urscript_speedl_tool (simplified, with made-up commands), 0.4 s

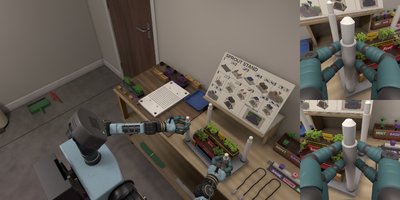R 267 1064 612, 60 22 77, 79 1 -62, 17, tips 19 -17 130, 19 16 130, -19 16 130, -19 -15 130. L 109 1068 866, 95 21 21, 21 3 -98, 16, tips 19 13 130, 19 -19 131, -19 -18 131, -19 14 130. Base. Camera 1254, -7 70 71, 100 10 0

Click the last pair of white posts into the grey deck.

right: speedl(in_tool([-0.022, 0.001, 0.006, 0.00, 0.00, 0.00]), a=5)
right: rq_move(251)
right: set_thumb([0.000, 0.000, 0.000])
right: set_index([0.000, 0.000, 0.000])
right: set_middle([0.000, 0.000, 0.000])
right: set_ring([0.000, 0.000, -0.002])
left: speedl(in_tool([0.022, -0.002, -0.007, 0.00, 0.00, 0.00]), a=5)
left: rq_move(253)
left: set_thumb([-0.002, -0.007, -0.015])
left: set_index([0.000, -0.002, 0.010])
left: set_middle([0.000, 0.001, 0.014])
left: set_ring([0.000, -0.002, -0.005])
set_base([0.000, 0.000, 0.000])
